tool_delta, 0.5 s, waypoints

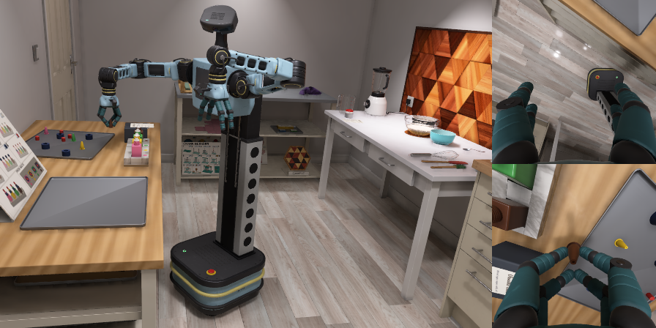R -600 524 1921, -2 100 -1, -82 -2 -57, 13, tips 18 -15 130, 19 14 130, -19 7 127, -19 -7 127. L -81 359 1437, 0 100 0, -66 0 76, 112, tips 19 66 131, 19 -66 131, -19 -66 131, -19 66 131. Base. Camera 1482, 2 33 94, 100 -7 0

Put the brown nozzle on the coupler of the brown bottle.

R552406465502501421487t500507497i500489496m500498499r500503498 L500500500500500500500 B500500500
